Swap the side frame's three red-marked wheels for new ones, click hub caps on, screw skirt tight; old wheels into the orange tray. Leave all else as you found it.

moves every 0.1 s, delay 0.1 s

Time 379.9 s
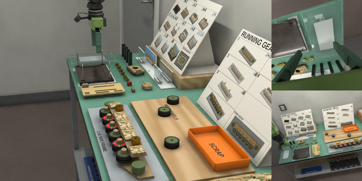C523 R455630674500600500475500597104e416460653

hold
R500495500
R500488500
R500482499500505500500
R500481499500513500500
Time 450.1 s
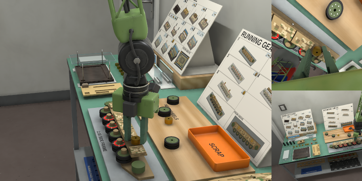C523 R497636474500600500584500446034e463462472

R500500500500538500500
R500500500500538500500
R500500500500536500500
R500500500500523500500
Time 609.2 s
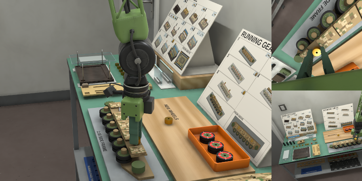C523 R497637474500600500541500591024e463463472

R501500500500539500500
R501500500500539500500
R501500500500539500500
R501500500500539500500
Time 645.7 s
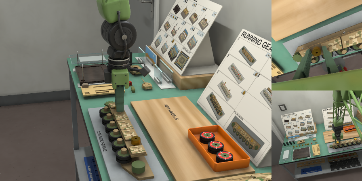C523 R485636524500600500511500401035e455462514

R500500500500518500500
R500500500500528500500
R500500500500535500500
R500500500500538500500
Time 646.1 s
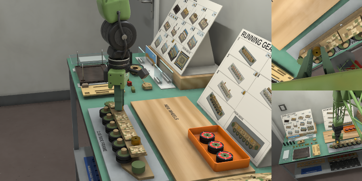C523 R485636524500600500472500404024e455462514

R500500500500539500500
R500500500500539500500
R500500500500539500500
R500500500500539500500
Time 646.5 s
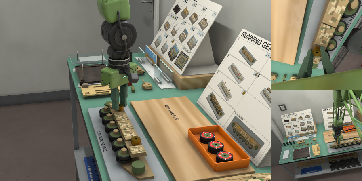C523 R485636524500600500422500437024e455462514

R500500500500539500500
R500500500500539500500
R500500500500538500500
R500500500500538500500
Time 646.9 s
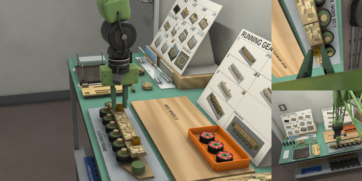C523 R485636524500600500400500491024e455462514

R500500500500539500500
R500500500500539500500
R500500500500539500500
R500500500500539500500
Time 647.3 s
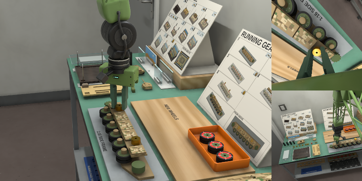C523 R485636524500600500410500543024e455462514

R500500500500539500500
R501500500500539500500
R501500500500539500500
R501500500500538500500
